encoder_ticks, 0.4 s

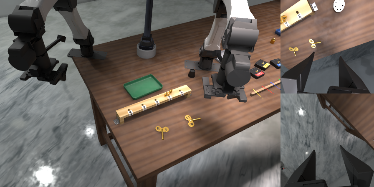R joints 0 27 70 85 90 2, 399 -297 127, -3 -1 -100, 2 100 -1, 75. L joints 1 20 79 77 90 1, 397 297 128, 7 1 -100, -1 100 1, 75. Camera 992 107 674, -71 -10 -70, -15 99 2
2053,2357,2842,3013,3075,2067,75,2055,2278,2942,2924,3078,2059,75

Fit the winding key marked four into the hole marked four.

2053,2357,2842,3013,3075,2067,75,2067,2254,2960,2916,3069,2045,26
